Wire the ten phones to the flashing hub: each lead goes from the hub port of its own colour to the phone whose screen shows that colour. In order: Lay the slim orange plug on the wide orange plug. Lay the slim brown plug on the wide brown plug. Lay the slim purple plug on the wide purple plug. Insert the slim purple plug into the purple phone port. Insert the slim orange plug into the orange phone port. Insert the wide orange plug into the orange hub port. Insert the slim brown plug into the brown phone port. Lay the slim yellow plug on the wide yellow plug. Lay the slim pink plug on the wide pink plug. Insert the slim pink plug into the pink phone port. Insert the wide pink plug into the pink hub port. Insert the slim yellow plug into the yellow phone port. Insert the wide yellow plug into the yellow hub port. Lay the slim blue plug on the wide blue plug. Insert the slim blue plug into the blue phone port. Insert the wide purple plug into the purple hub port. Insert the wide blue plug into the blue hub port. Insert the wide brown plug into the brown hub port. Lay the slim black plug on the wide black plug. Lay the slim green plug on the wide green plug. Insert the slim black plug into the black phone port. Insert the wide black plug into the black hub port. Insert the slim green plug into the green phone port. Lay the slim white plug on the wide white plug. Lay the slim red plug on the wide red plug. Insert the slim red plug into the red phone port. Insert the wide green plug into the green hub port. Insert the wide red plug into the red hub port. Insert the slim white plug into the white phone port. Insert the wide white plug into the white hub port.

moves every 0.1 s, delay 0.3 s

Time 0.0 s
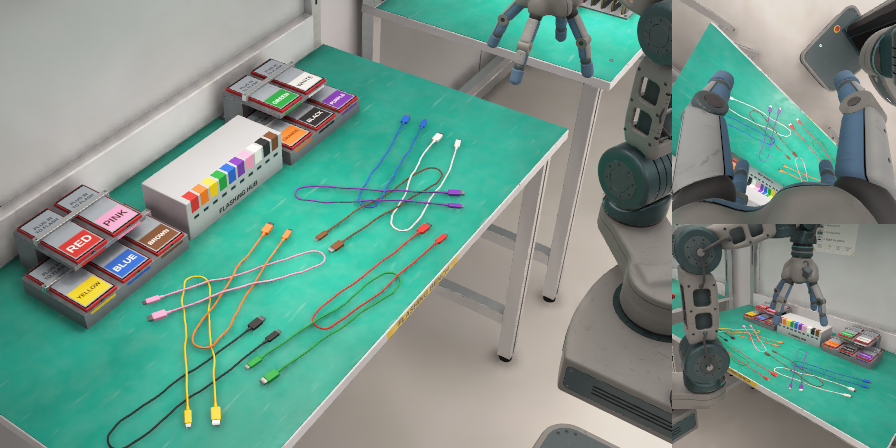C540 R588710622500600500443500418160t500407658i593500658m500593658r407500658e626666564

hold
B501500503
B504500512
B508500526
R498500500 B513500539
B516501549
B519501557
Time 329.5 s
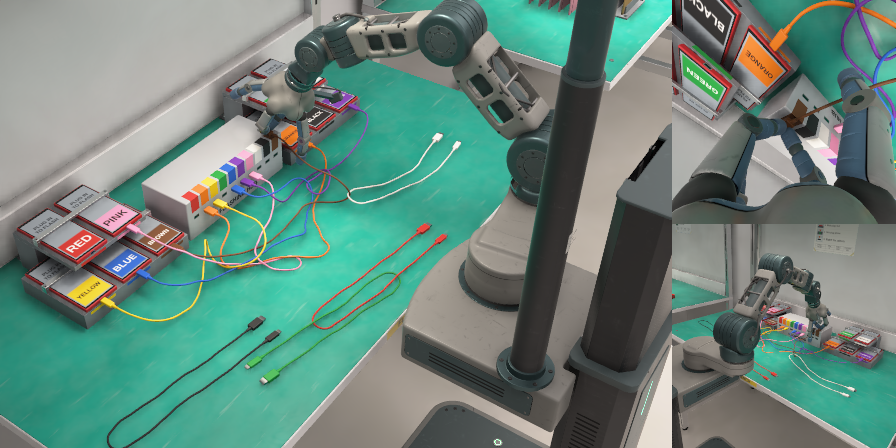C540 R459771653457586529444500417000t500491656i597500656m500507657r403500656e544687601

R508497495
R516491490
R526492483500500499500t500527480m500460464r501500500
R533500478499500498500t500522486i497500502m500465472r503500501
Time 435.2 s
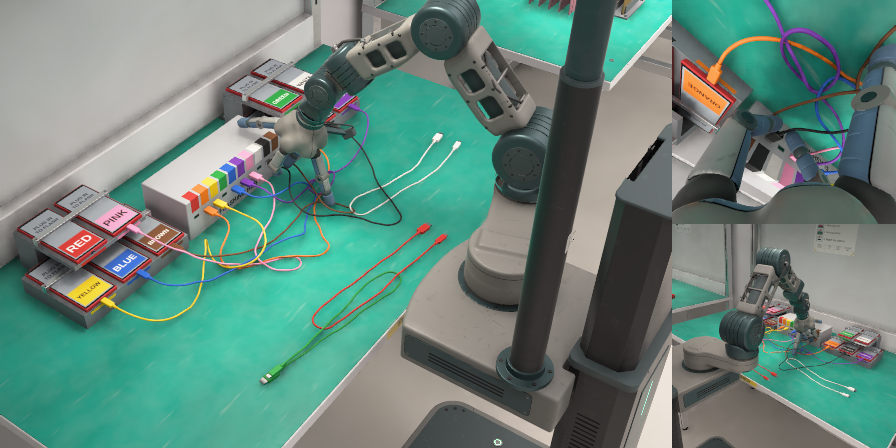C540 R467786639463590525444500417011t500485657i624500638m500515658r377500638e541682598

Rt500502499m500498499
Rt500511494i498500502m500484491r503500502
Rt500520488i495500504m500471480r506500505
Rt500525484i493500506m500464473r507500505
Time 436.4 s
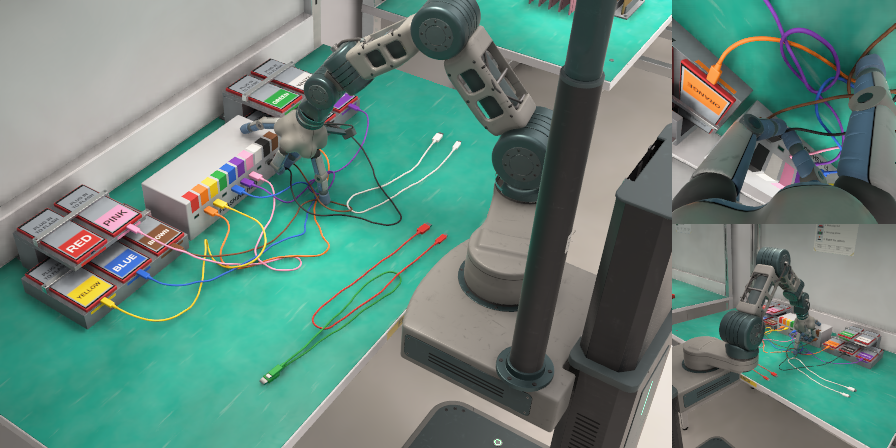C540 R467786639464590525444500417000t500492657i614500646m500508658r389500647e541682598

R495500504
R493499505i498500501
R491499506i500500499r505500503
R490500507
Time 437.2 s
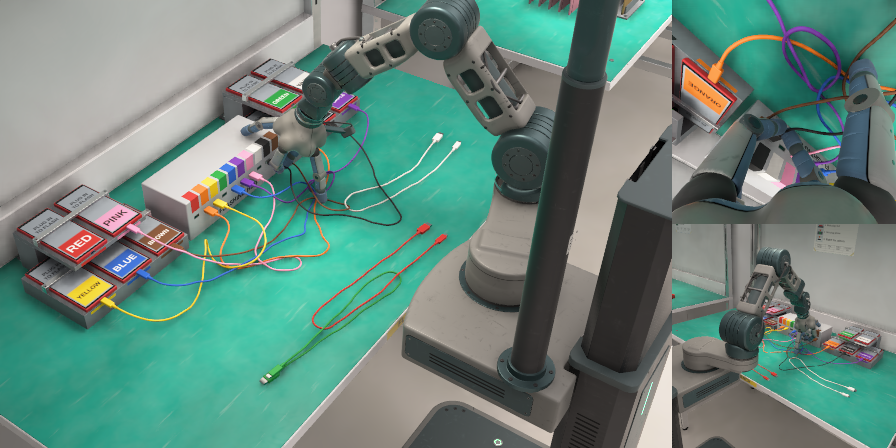C540 R467786639464590524444500417000t500492657i609500650m500508658r394500651e540683598

Ri494500503
Ri493500504
hold
Ri493500503r504500503
R490499508t500521486i496500502m500468476r502500502
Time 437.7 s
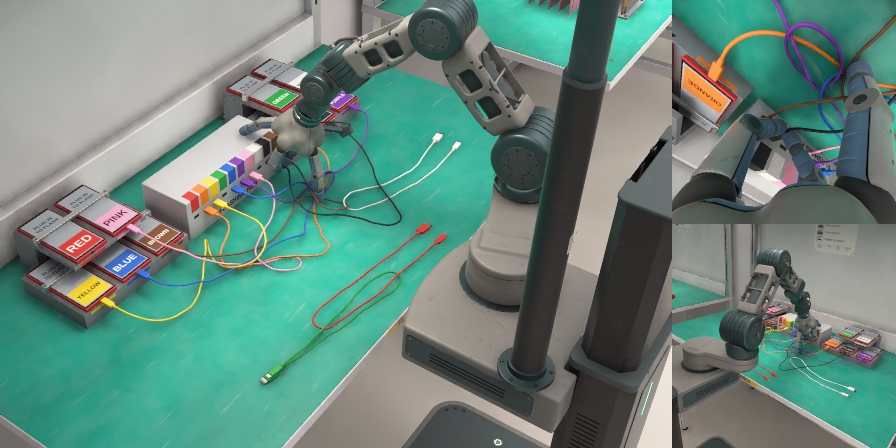C540 R466786640464590524444500417000t500492657i606500651m500508658r394500651e540683599

R492499506t500511492i506500496m500481486r498500499
R494498505t500498499i517500489m500499497r490500494
R496498503t500493501i517500488m500507500r491500494
R498497502t500492502i515500488m500508501r486500489
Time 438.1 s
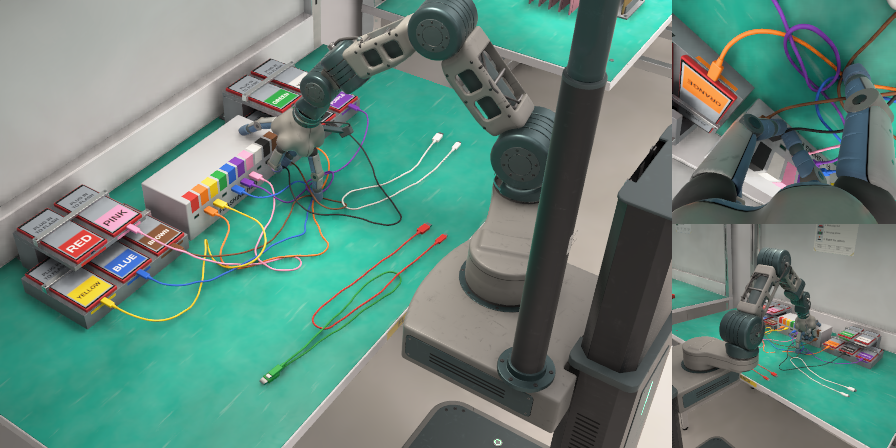C540 R466786640464590524444500417000t500492657i603500653m500508658r393500650e540683599

R500498500t500493501i508500493m500507501
R502493499t500495501m500505501
R504482498t500496501m500501500
R508473496497500496500t500489501m500506500
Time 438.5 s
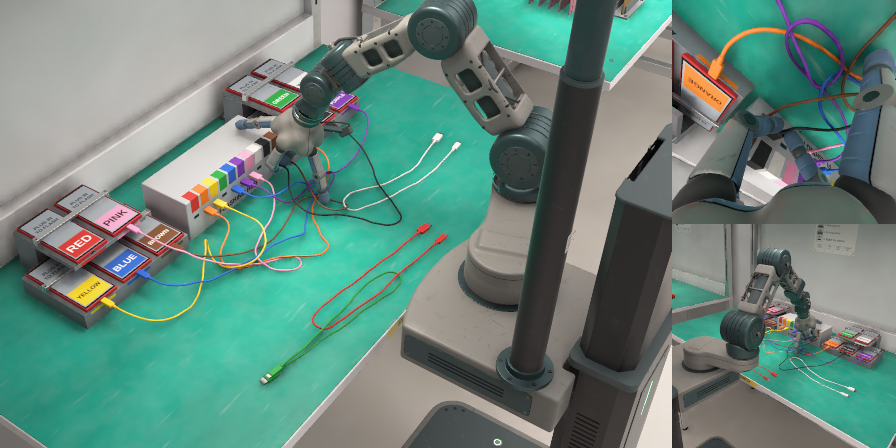C540 R466786639464590524444500417010t500486657i621500640m500515657r380500642e540682598

R512470491492500488500t500494500m500505500
R514474490489500484500t500497500
R512483490489500485500t500501500
R509491493492500489500e494503504
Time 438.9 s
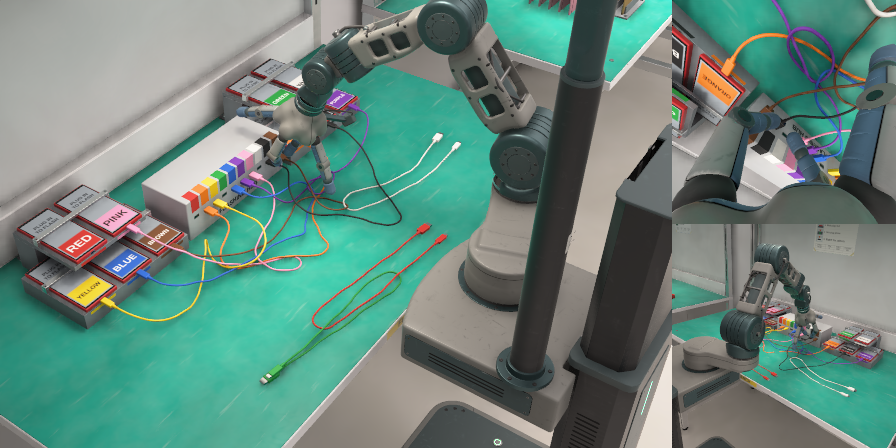C540 R468777638467592522444500417023t500478658i624500638m500520658r376500638e544679597

Re496505503
hold
R500500500
hold
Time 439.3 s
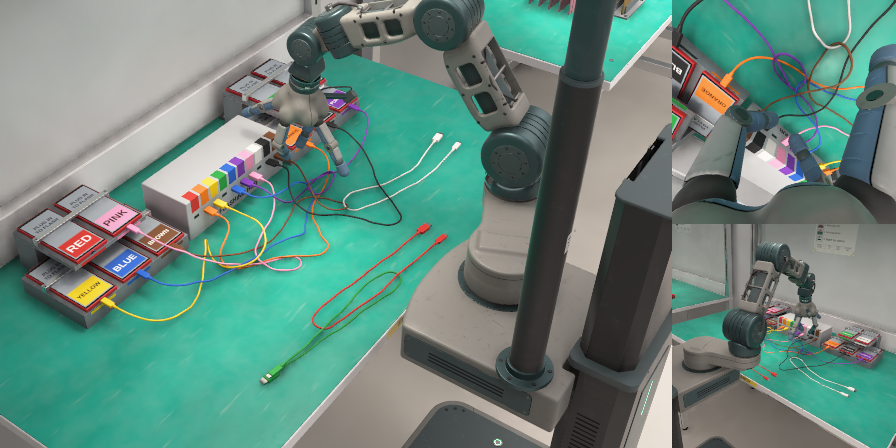C540 R473771634485598510443500418026t500477658i624500638m500522658r376500638e542678597

R500500494500498500500t500501500m500499500
R499501482500494500500
R497502468500489499500
R497502454500485499500
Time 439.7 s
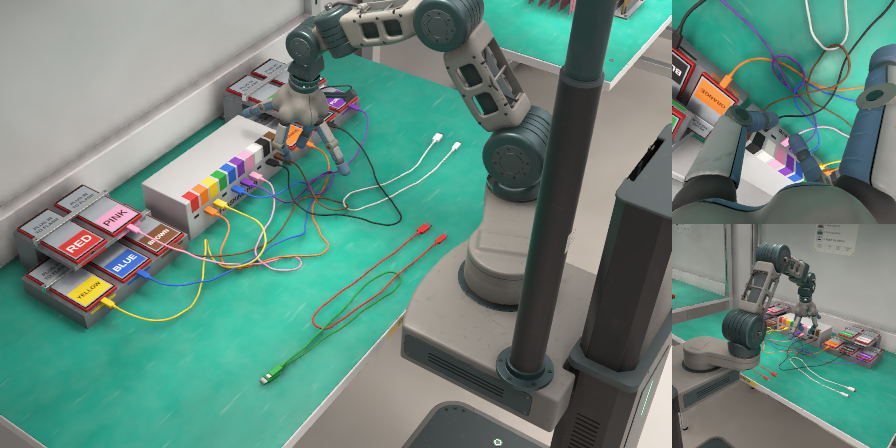C540 R474771634485598510444500417026t500477658i624500638m500522658r376500638e542678598

R497503445500482500500
R497503441499481500500
R497503440499481499500
R496503440499481499500
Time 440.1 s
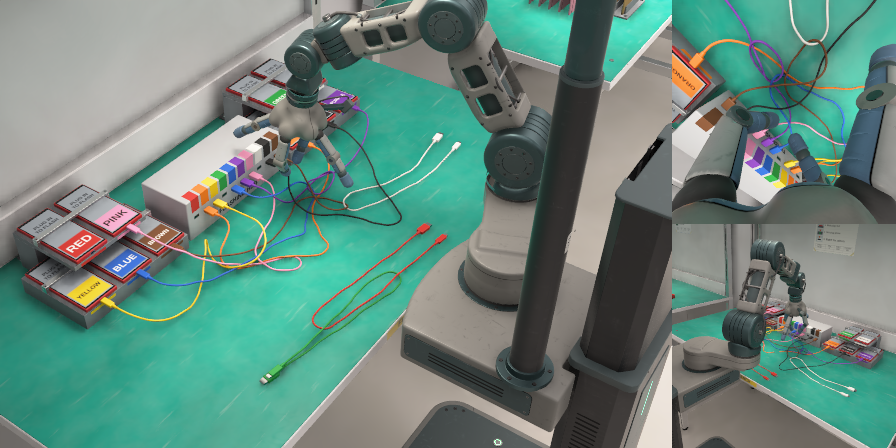C540 R473772619484599507459500409024t500478658i624500638m500521658r376500638e544676593

R497503440500480499500
R497503440500480499500
R496503440499481499500
R496503440499481500500e493502484
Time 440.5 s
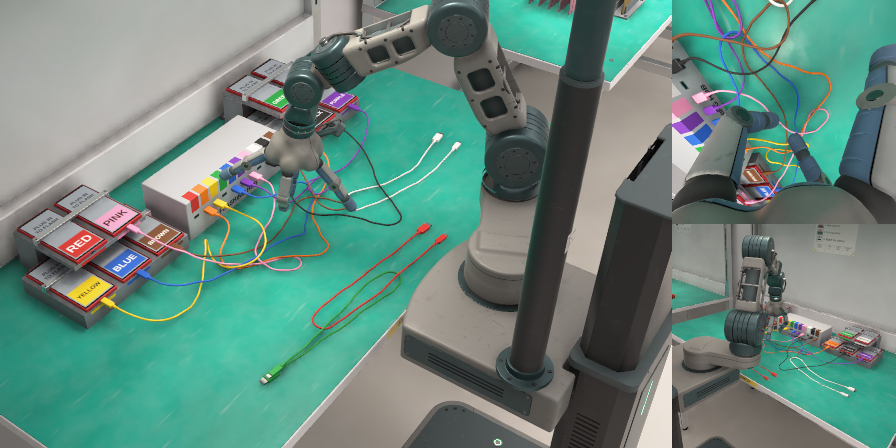C540 R472773593484599502487500401024t500478658i624500638m500521658r376500638e545673585

R497503440500481500500e492502483
R497503440500480499500e488502483
R496503440500480499500e485504482
R496503440499481499500
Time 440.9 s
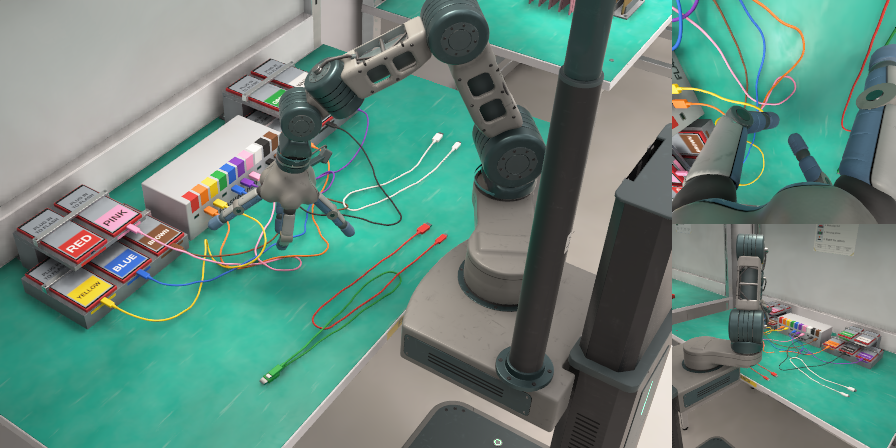C540 R471775570484599498512500401024t500478658i624500638m500521658r376500638e542673578

R497503440499481500500
R496503441500481500500
R496503440500480500500
R496503440500480500500
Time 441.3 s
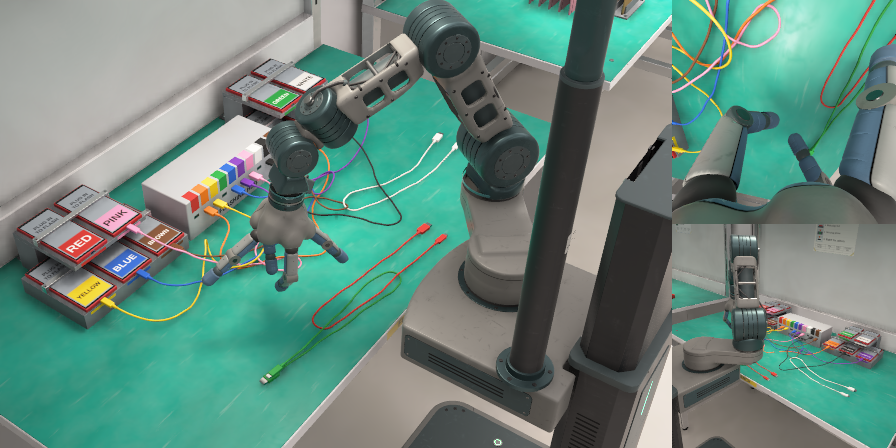C540 R470776541487599494543500410024t500478658i624500638m500521658r376500638e536674570

R496503446500483500500
R498502459499487500500
R499501473499491500500
R499500484500495500500
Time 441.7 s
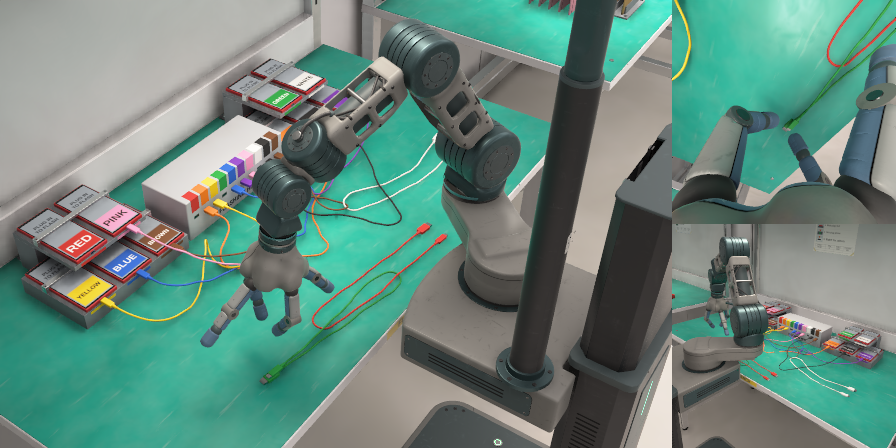C540 R468777515489599491567501426024t500478658i624500638m500521658r376500638e528677560

R499500491500497500500
hold
R500500499
hold
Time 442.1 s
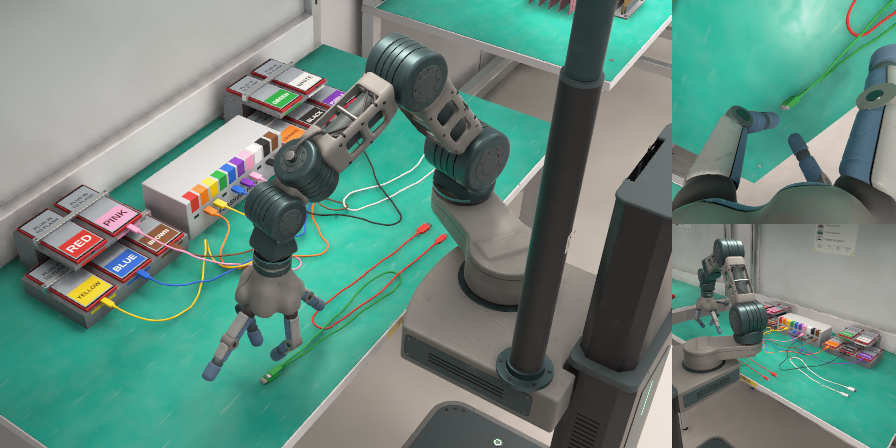C540 R468778505491599490575500434024t500478658i624500638m500521658r376500638e522679553

hold
hold
R505508508
R509519514e507505504
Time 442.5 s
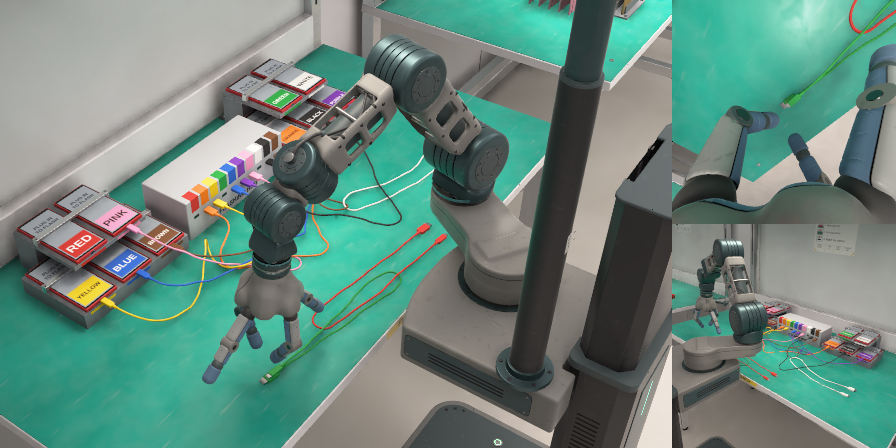C540 R468778504491599490576500435024t500478658i624500638m500521658r376500638e522679552

R510529515
R509534511
R505530505
R501520502
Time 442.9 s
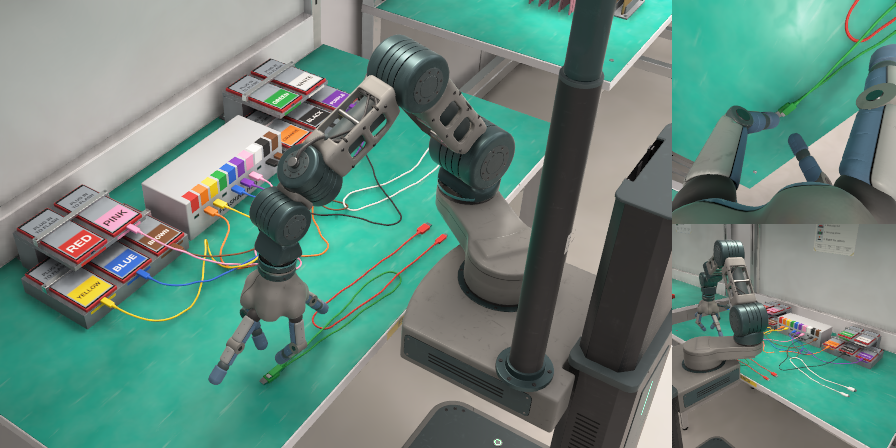C540 R470783508491599490576500435024t500478658i624500638m500521658r376500638e523680553

R500511501
R500507501
hold
hold
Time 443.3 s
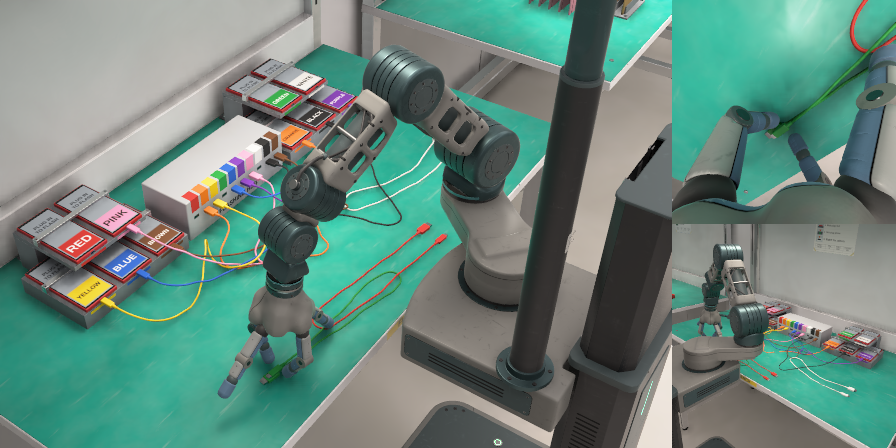C540 R472794510491599489576500435024t500478658i624500638m500521658r376500638e522683552

Rt500506500m500495500
hold
Rt500506500m500494500
Rt500506500m500494500
Rt500506500m500494500
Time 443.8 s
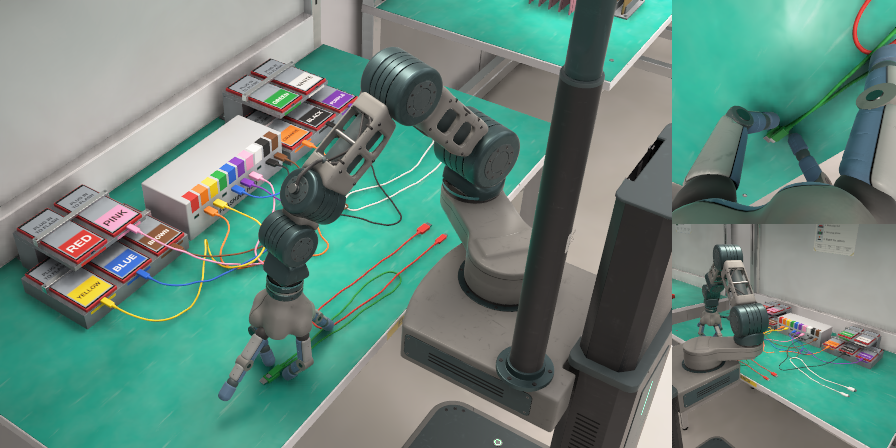C540 R472795510491599490576500435022t500480658i624500638m500521658r376500638e521684551

Rt500502500m500497500
Rt500511493i498500502m500483490r503500502
Rt500521485i494500505m500469477r507500506
Rt500528480i493500506m500459466
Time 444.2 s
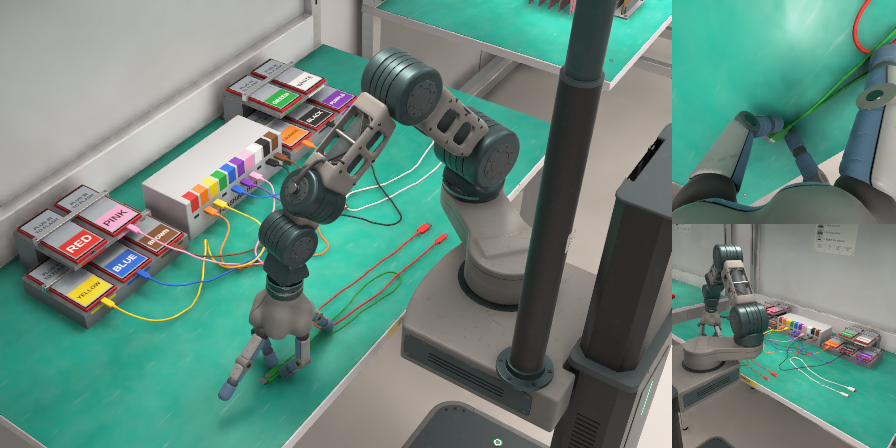C540 R472795510491599490576500435010t500486658i624500638m500515658r376500638e521684551

Ri493500505r507500505
Ri493500505r507500505
Ri493500505r507500505
Ri493500505r507500505
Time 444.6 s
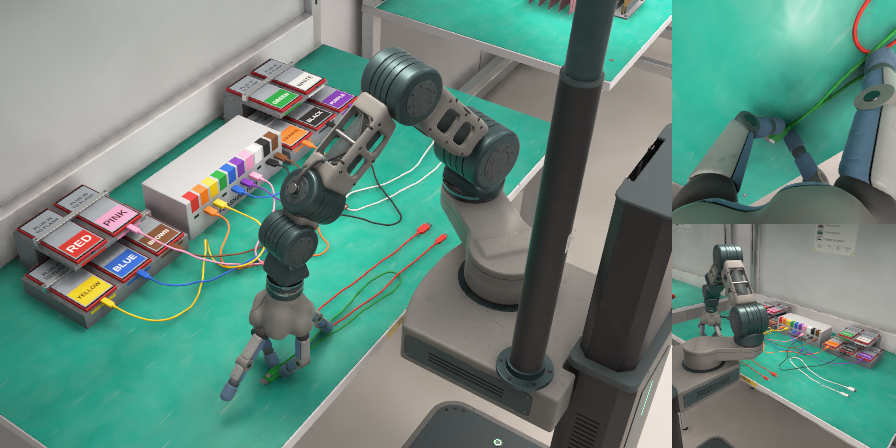C540 R472795510491599490576500435005t500489656i620500641m500513657r381500642e521684551

R500498500i493500505r507500505
R500488502499501500500i493500505r507500504
R501478508499503500500i493500505r507500504
R504474526500507500500i493500504r508500504
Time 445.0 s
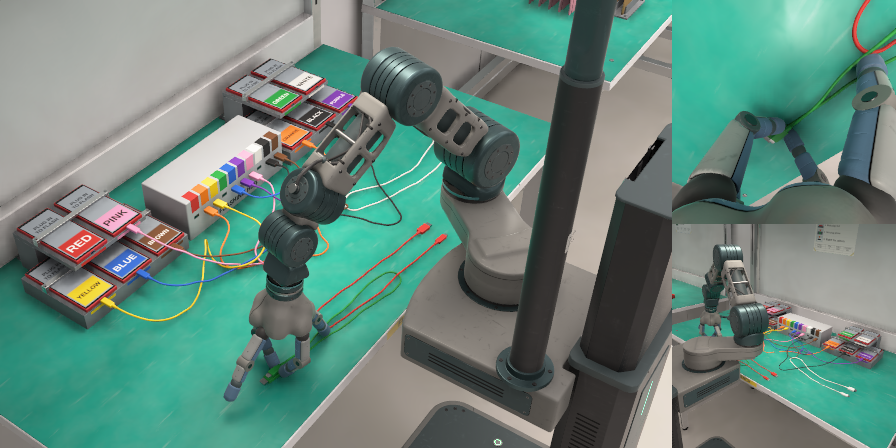C540 R472795510491599490576500435005t500489656i615500645m500513657r388500648e521684551

R506476542500510500500i492500504r507500504
R508480553500513500500i493500504
R508483556500515500500i494500503
R509485557500515500500
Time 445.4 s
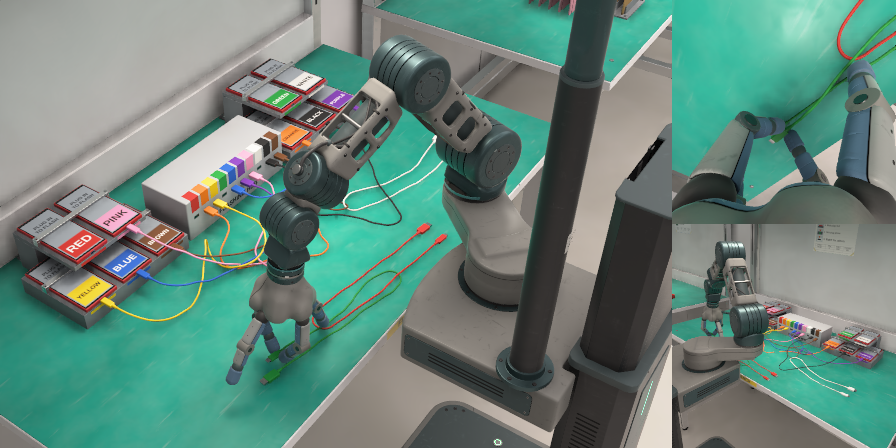C540 R472788515490599489572500431005t500489656i606500651m500513657r398500653e525680556

R508485557500515500500
R508486558500515500500
R508488558500515500500
R509492558500516500500e523498516
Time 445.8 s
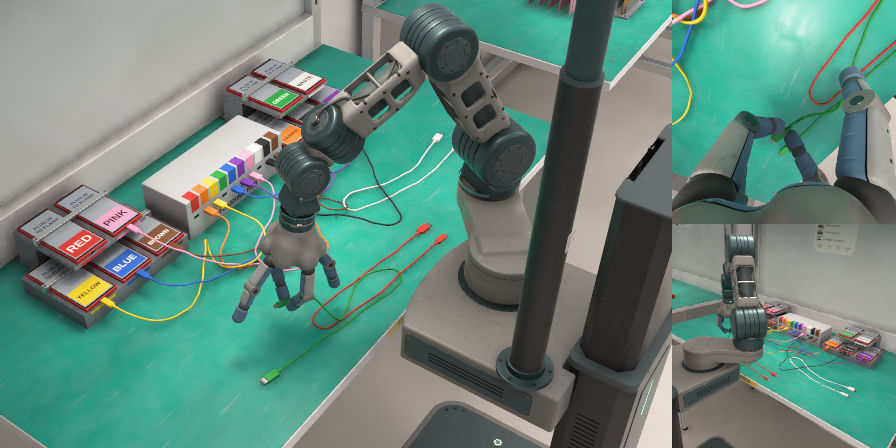C540 R475780538488599491557500418005t500489656i598500655m500513657r402500656e537673569

R508496559501516500500e520501513
R508498559501515500500
R508500559500515500500
R508500559500516500500
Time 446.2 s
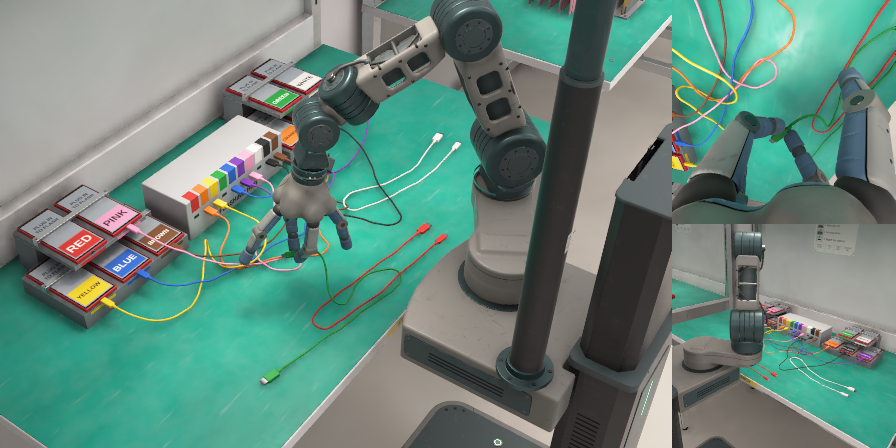C540 R479775563485599493536499407005t500489656i598500656m500513657r402500656e548671577

R508500559501516500500
R508500559501516501500
R508500559500516501500
R509500560500516500500
